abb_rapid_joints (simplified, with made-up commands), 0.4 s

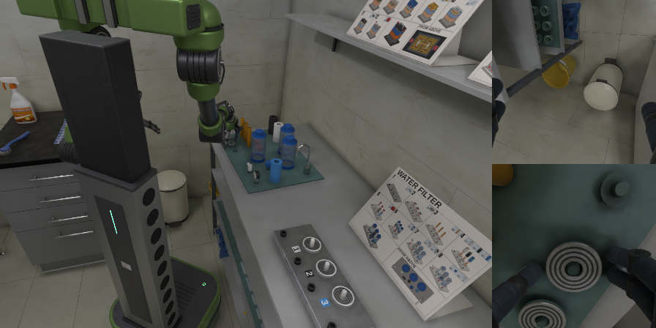R joints -21 24 63 -27 -56 -136, 645 -50 25, 0 0 -100, -97 24 0, 61, tips 0 -40 145, 12 38 146, -12 39 146. L joints 6 -32 144 -23 -109 -64, 301 256 156, 41 -17 -90, -51 78 -37, 126, tips 0 75 145, 12 -74 147, -12 -74 147. Torso joints 748. Base. Camera -696 -703 883, 77 32 -56, 40 -91 4
T_ROB_R: MoveAbsJ [-20.9,24.3,62.9,-26.7,-55.6,-136.1], v10, fine, tool0;
T_ROB_R: g_MoveTo 61.3;
T_ROB_R: Set_thumb [0.0,-39.8,145.3];
T_ROB_R: Set_index [11.5,38.4,146.2];
T_ROB_R: Set_middle [-11.5,38.8,146.3];
T_ROB_L: MoveAbsJ [6.1,-32.0,143.7,-22.9,-108.6,-63.5], v10, fine, tool0;
T_ROB_L: g_MoveTo 126.1;
T_ROB_L: Set_thumb [0.0,75.2,145.4];
T_ROB_L: Set_index [11.5,-74.1,146.5];
T_ROB_L: Set_middle [-11.5,-74.1,146.5];
Set_torso [748.0];
Set_base [0.0,0.0,0.0];

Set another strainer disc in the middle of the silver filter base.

T_ROB_R: MoveAbsJ [-20.9,24.3,62.8,-26.7,-55.5,-136.0], v10, fine, tool0;
T_ROB_R: g_MoveTo 54.7;
T_ROB_R: Set_thumb [0.0,-34.8,145.3];
T_ROB_R: Set_index [11.5,34.8,146.3];
T_ROB_R: Set_middle [-11.5,35.3,146.3];
